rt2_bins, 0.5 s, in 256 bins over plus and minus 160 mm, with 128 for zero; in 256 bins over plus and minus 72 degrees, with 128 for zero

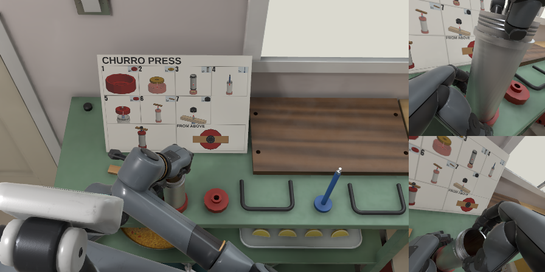R 470 56 172, 0 0 -100, 94 -34 0, 50, tips 16 13 124, 27 80 125, 6 80 124, -14 43 56. L 469 63 24, 4 -72 -69, -100 -5 0, 64, tips 17 -7 124, 27 -87 124, 6 -88 124, -14 -43 56. Base. Camera -59 -193 1223, 52 17 -84, 31 -95 0

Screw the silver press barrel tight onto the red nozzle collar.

0 128 128 128 128 128 164 111 126 108 131 129 139 129 128 139 130 128 128 128 128 128 128 128 128 128 126 128 122 127 128 131 128 128 131 128 128 128 128 128 128 128
